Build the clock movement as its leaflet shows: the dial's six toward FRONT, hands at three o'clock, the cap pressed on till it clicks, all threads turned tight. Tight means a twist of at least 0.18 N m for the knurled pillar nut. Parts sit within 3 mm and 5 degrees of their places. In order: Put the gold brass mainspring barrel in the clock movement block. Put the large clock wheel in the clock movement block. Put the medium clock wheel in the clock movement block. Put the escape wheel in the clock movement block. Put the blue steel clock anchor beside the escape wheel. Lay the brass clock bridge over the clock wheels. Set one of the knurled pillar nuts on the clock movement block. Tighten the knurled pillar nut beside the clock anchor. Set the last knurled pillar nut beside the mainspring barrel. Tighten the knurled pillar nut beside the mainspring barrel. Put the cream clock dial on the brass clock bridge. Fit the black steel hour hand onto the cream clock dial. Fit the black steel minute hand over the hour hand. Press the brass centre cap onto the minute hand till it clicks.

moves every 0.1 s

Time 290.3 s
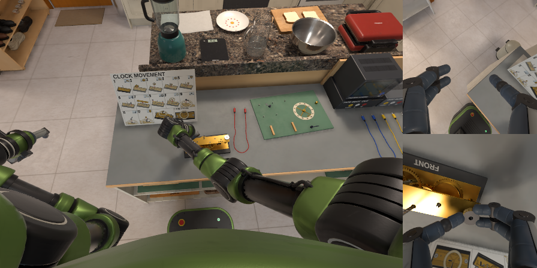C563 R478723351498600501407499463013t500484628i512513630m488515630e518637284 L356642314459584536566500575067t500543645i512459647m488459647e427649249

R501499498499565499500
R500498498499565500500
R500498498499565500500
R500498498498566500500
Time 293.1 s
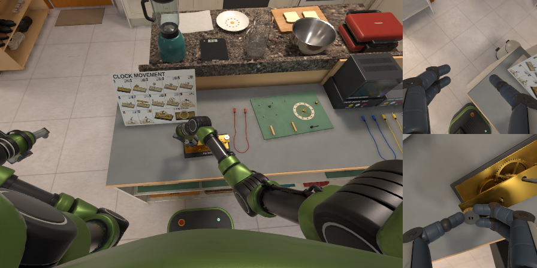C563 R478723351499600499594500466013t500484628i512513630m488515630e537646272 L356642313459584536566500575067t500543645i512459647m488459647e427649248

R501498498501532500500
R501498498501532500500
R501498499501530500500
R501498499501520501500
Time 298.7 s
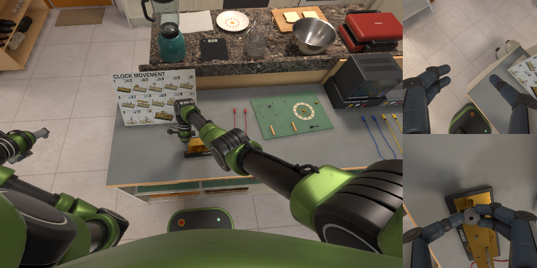C563 R478724350500600500509500600015t500484628i512514630m488517630e518627302 L357642313459584536566500575067t500543645i512459647m488459647e427649248

R501498499500542500500t500511494i500492496m500490496
R501498499500542500500t500512493i500491495m500490495
R501498499500542501500
R501498499500543501500
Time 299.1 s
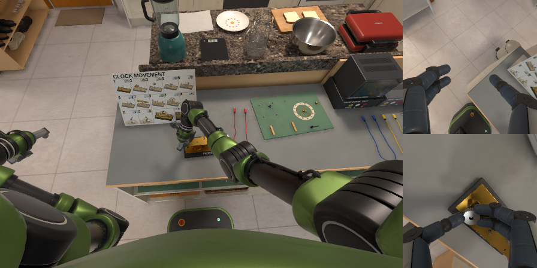C563 R478724350500600500557500582014t500484628i512514630m488517630e525634295 L357642313459584536566500575067t500543645i512459647m488459647e427649248

R501498499500543501500
R501498499500543501500
R501498499500542501500
R501498499500542501500
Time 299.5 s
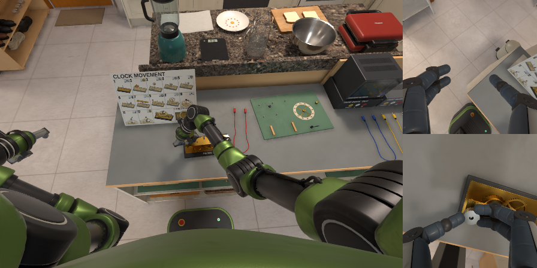C563 R477724350500600500591500542014t500484628i512514630m488516630e531641286 L357642313459584536566500575067t500543645i512459647m488459647e427649248

R501498499500542501500
R501498499501543501500
R501498499501543500500
R501498499501543500500
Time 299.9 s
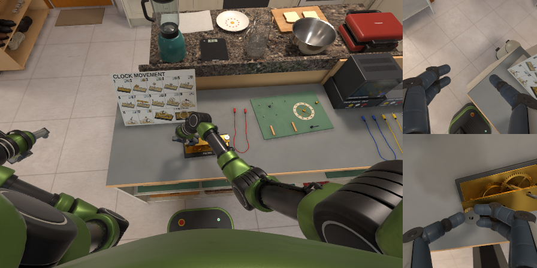C563 R477724350500600499600500498014t500484628i512514630m488516630e535645277 L357642313459584536566500575067t500543645i512459647m488459647e427649248

R501498499501542500500
R501498499501542501500
R502498499501543501500
R501498498501542500500
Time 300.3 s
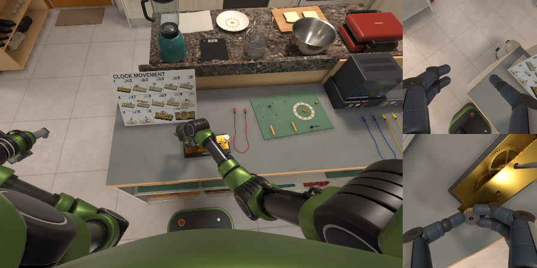C563 R478724351500600499582500443013t500484628i512513630m488516630e537647270 L356642313459584536566500575067t500543645i512459647m488459647e427649248

R501498498501531500500
R500498498501517500500
hold
R501499499500498500500
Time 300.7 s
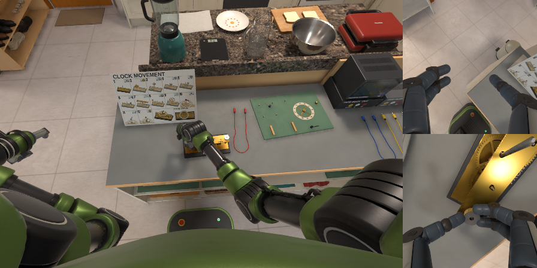C563 R477724351499600499569500427013t500484628i512513630m488516630e537647268 L356642313459584536566500575067t500543645i512459647m488459647e427649248

hold
hold
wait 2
Rt500507496i500495497m500493497
Rt500502499i500499499m500498499
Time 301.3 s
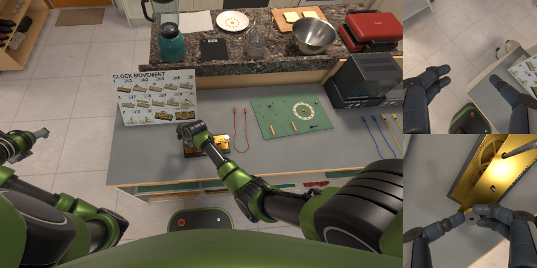C563 R478724351499600499571500429013t500484628i512513630m488517630e537647269 L356642313459584536566500575067t500543645i512459647m488459647e427649248

Rt500499500i500501500m500501500
Rt500498500i500503500m500502500
Rt500497500i500504500m500503500
Rt500495500i500507500m500505500
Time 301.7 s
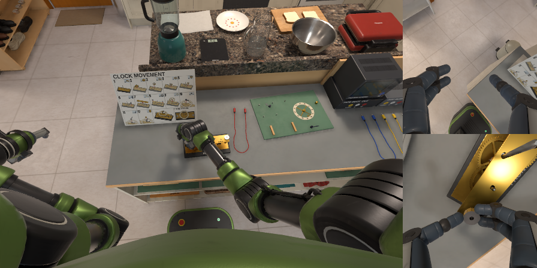C563 R478724351499600499571500429019t500481628i512516630m488520630e537647269 L356642313459584536566500575067t500543645i512459647m488459647e427649249

Rt500493501i500509500m500505500
Rt500496501i500508500m500502500
Rt500498501i500504500
Ri500501500
R501497499
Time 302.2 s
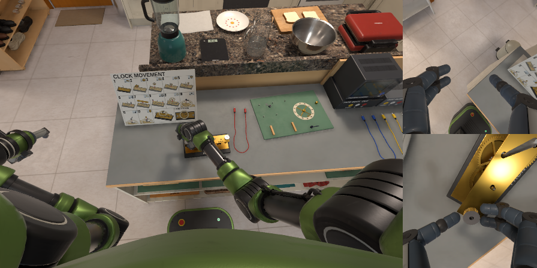C563 R478724351499600499571500429030t500476629i512524630m488523630e537647269 L356642314459584536566500575067t500543645i512459647m488459647e427649249

R501488499501500500500
R503478500503500501500
R510468503510501502500
R520462509516501503500
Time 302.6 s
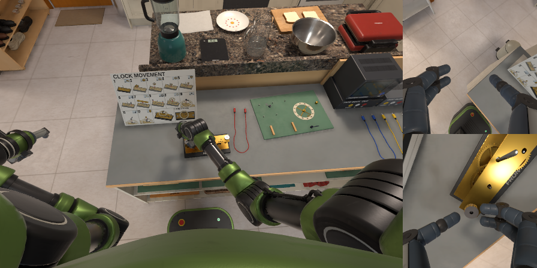C563 R478719352499600502571502429030t500476629i512524630m488523630e539648266 L356642314459584536566500575067t500543645i512459647m488459647e427649249

R533461516520501504500
R545462523520501504500
R554467528518502503500
R560473531515502502500
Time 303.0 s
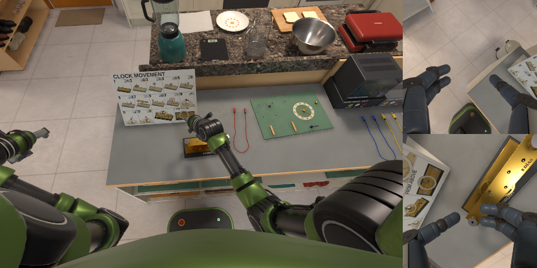C563 R492704360494596527569523431030t500476629i512524630m488523630e547650256 L356642314459584536566500575067t500543645i512459647m488459647e427649249

R563480531512502501500
R564484530510502501500
R565486530507502500500
R565487530504502500500
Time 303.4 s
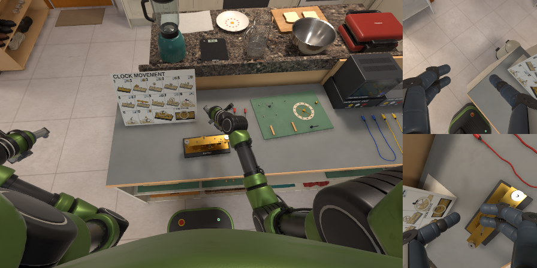C563 R514698371493592539567533433030t500476629i512524630m488523630e549650254 L356642314459584536566500575067t500543645i512459647m488459647e427649249

R565487530501502499500
R565487531498502499500
R565487531494502498500
R565487531491502498500
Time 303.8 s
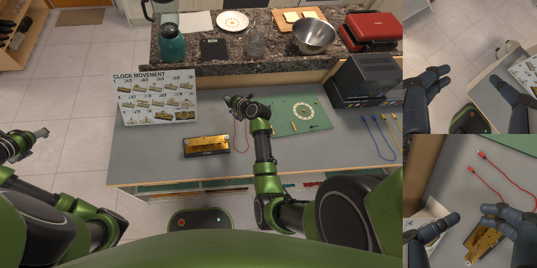C563 R537693382494593537566532431030t500477629i512524630m488523630e550649263 L356642314459584536566500575067t500543645i512459647m488459647e427649249

R565486531488502498500
R564486531486502497500
R563486531484501497500
R560487529483501497500
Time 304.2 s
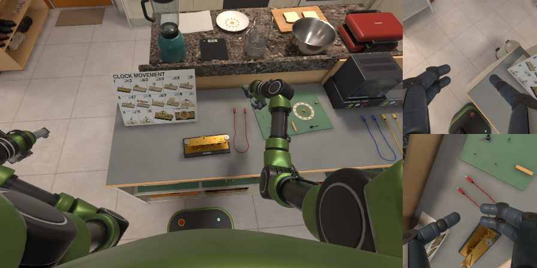C563 R560689393497598522565518426030t500477629i512524630m488523630e557644283 L356642314459584536566500575067t500543645i512459647m488459647e427649249

R554487526484501498500
R545489522486502498500
R534491516489501498500
R524493511493501498500
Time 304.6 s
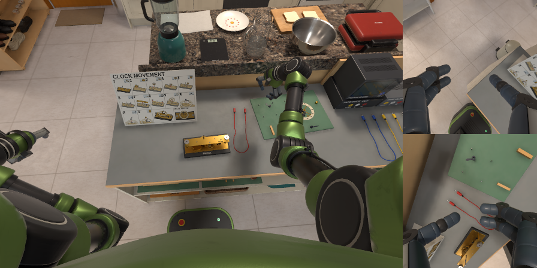C563 R577686401499600504564503423030t500477629i512524630m488523630e565632302 L356642313459584536566500575067t500543645i512459647m488459647e427649248

R513496505496500499500
hold
R501499499
hold
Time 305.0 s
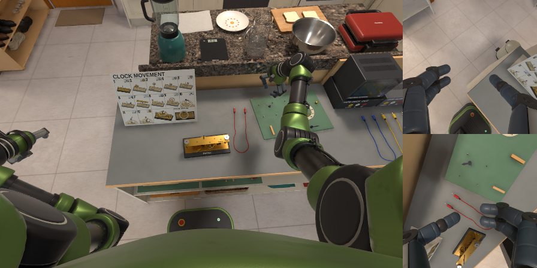C563 R580685403500600500564500423030t500477629i512524630m488523630e567629306 L356642313459584536566500575067t500543645i512459647m488459647e427649248

hold
B500499500
B500492500
B500482500
B500470500
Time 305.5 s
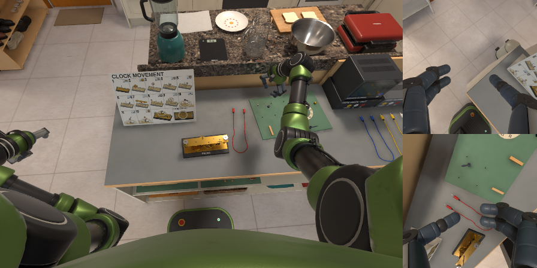C563 R581684403501600500564500423030t500477629i512524630m488523630e570629306 L357643313460584536566499575067t500543645i512459647m488459647e430649249

B500460500
B500451501
B500445501
B500441501
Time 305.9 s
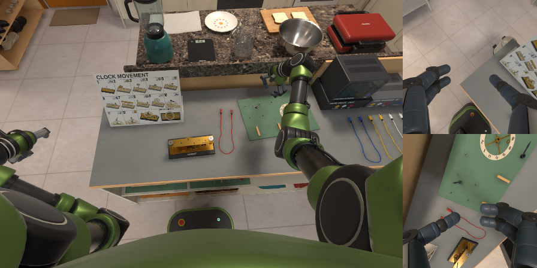C563 R581685403500600500564500423030t500477629i512524630m488523630e567629306 L357642313459584536566500575067t500543645i512459647m488459647e427649248

B501439500
B501440500
B500442501
B500446501
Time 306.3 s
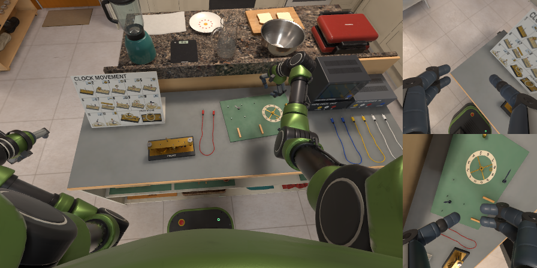C563 R580685403500600500564500423030t500477629i512524630m488523630e566629306 L356642313459584536566500575067t500543645i512459647m488459647e426649248

B500453500
B500462500
B500472500
B500482500
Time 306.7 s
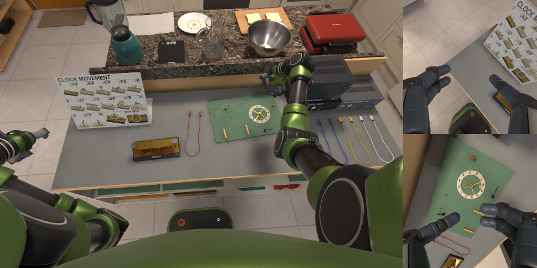C563 R579685403500600500564500423030t500477629i512524630m488523630e564629306 L355641313459584536566500575067t500543645i512459647m488459647e424649248

hold
hold
hold
hold
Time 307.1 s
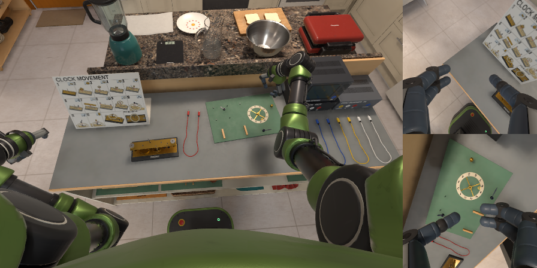C563 R580685403500600500564500423030t500477629i512524630m488523630e566629306 L356642313459584536566500575067t500543645i512459647m488459647e426649248

hold
hold
R502501499
R500503499e500502501 L500503499e500503501
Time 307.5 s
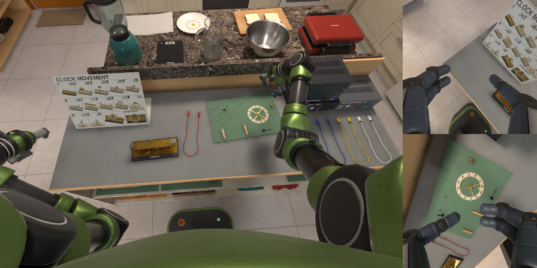C563 R580685403500600500564500423030t500477629i512524630m488523630e566629306 L356642313459584536566500575067t500543645i512459647m488459647e426649248

R499508499e500508501 L499509499e500509501
R499514499e500515501 L499516498e499516501
R499521499e500521501 L499522499e500522500
R500527499e500523501 L500528499e502525499
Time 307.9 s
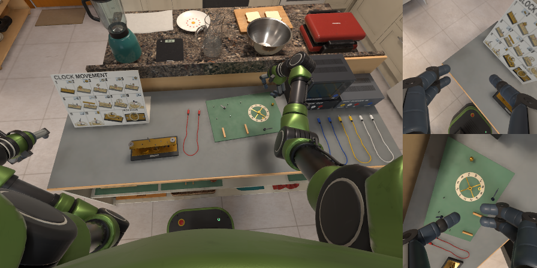C563 R580685403500600500564500423030t500477629i512524630m488523630e567629306 L356642313459584536566500575067t500543645i512459647m488459647e427649248

R501530499e500524501 L501530499e503526499
R501528499e500524501 L501528499e502526499
R500525499e500524501 L501525498e500525500
R500524499e500524501 L500524498e500525500
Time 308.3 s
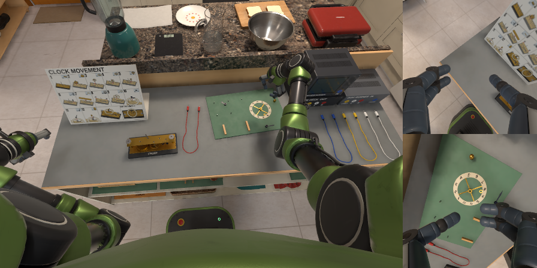C563 R580687403500600500564500423030t500477629i512524630m488523630e567629306 L356644313459584536566500575067t500543645i512459647m488459647e428649248

R499524498e500524501 L500525498e500525500
R500523498e500524501 L500524499e499525501
R500524499e500524501 L500524499e499525501
R500524499e500524502 L500524499e499525501
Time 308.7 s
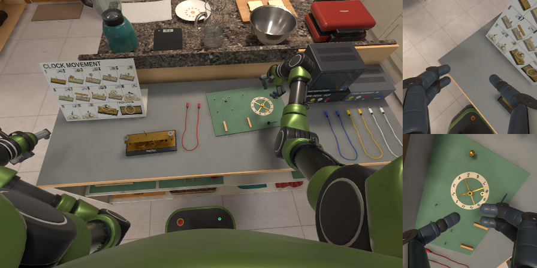C563 R580687403500600500564500423030t500477629i512524630m488523630e567629306 L356644313459584536566500575067t500543645i512459647m488459647e428649248

R500525499e500524502 L500525499e500525500
R500524499e500524501 L500524499e500525500
R500523499e500524501 L500524499e499525501
R500524499e500524501 L500524499e500525501
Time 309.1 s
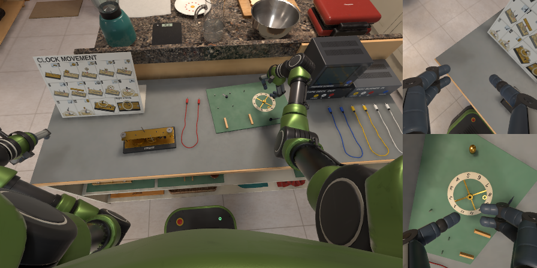C563 R580687403500600500564500423030t500477629i512524630m488523630e567629306 L356644313459584536566500575067t500543645i512459647m488459647e428649248

R500523499e500524501 L500524499e499525501
R500524499e500524501 L500524499e500525500
R500522499e500524501 L501523499e499525501
R500518499e500524501 L501518499e496524502
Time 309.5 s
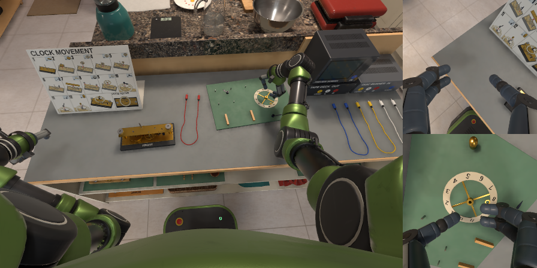C563 R580686403500600500564500423030t500477629i512524630m488523630e567629306 L356644313459584536566500575067t500543645i512459647m488459647e428649248

R500512499e500518501 L500512499e496518503
hold
hold
hold
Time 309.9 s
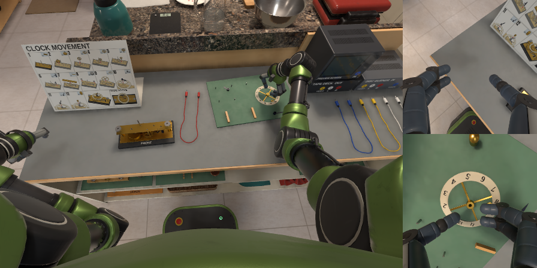C563 R580685403500600500564500423030t500477629i512524630m488523630e567629306 L356642313459584536566500575067t500543645i512459647m488459647e427649249

R501504499t500501500i500498500m500498500
R502509500i500499500m500499500
R502514501t500504498i500498499m500497499
R501516500t500501500i500500501m500499500
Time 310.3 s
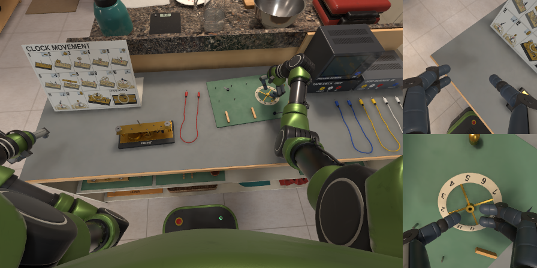C563 R581688403500600500564500423026t500479628i512522630m488521630e567629306 L356642313459584536566500575067t500543645i512459647m488459647e427649249

R500514499t500502499i500498500m500498499
R500511499500500500500t500499501i500499501m500500501
R500506499
Rm500501501
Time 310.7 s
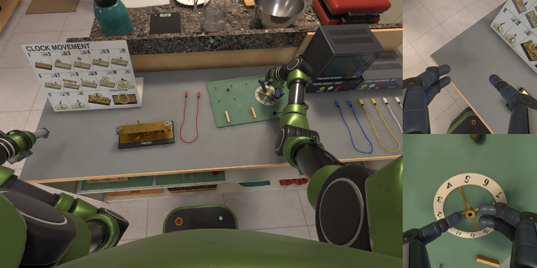C563 R581692403500600500564500423026t500478629i512521631m488521631e567628307 L356642313459584536566500575067t500543645i512459647m488459647e427649249

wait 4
R499500499
hold
hold
hold
Rt500504500i500496500m500496500
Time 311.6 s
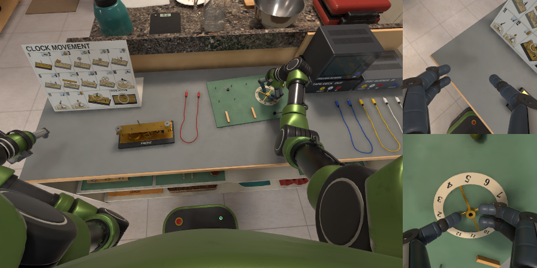C563 R580692403500600500564500423026t500478629i512521631m488521631e567628307 L356642313459584536566500575067t500543645i512459647m488459647e427649249

Rt500505500i500495500m500495500
Ri500495500m500495500
Rt500505500i500495500m500495500
Rt500505500i500495500m500495500
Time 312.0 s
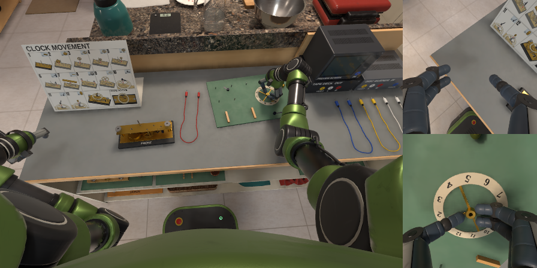C563 R580692403500600500564500423016t500483629i512516631m488516631e567628307 L356642313459584536566500575067t500543645i512459647m488459647e427649249

Rt500505500i500495500m500495500
Rt500505500i500495500m500495500
Rt500505500i500495500m500495500
Rt500499500i500499500m500495500
Rt500501499i500499499m500499499
